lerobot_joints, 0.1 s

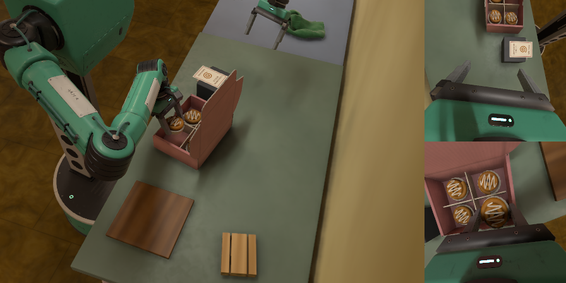R joints 82 23 -107 130 -129 90 118, 411 -48 108, 36 -4 -93, -10 -99 0, 64. L joints 49 57 -33 99 101 -102 114, 545 337 253, -12 -49 -86, -97 23 0, 110. Torso joints 697. Base. Camera 861 -762 1113, -24 56 -79, 89 45 4
{"right_j1.pos": 81.6, "right_j2.pos": 23.0, "right_j3.pos": -107.4, "right_j4.pos": 130.5, "right_j5.pos": -128.8, "right_j6.pos": 89.6, "right_j7.pos": 118.3, "right_grip.pos": 58, "left_j1.pos": 48.6, "left_j2.pos": 57.1, "left_j3.pos": -33.0, "left_j4.pos": 99.4, "left_j5.pos": 101.0, "left_j6.pos": -102.3, "left_j7.pos": 113.6, "left_grip.pos": 100, "t1.pos": 697.3, "forward.pos": 0.0, "left.pos": 0.0, "turn_left.pos": 0.0}

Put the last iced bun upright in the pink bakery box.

{"right_j1.pos": 81.3, "right_j2.pos": 22.0, "right_j3.pos": -107.3, "right_j4.pos": 129.8, "right_j5.pos": -128.9, "right_j6.pos": 89.4, "right_j7.pos": 117.6, "right_grip.pos": 58, "left_j1.pos": 48.6, "left_j2.pos": 57.1, "left_j3.pos": -32.9, "left_j4.pos": 99.4, "left_j5.pos": 101.0, "left_j6.pos": -102.3, "left_j7.pos": 113.6, "left_grip.pos": 100, "t1.pos": 697.4, "forward.pos": 0.0, "left.pos": 0.0, "turn_left.pos": 0.0}
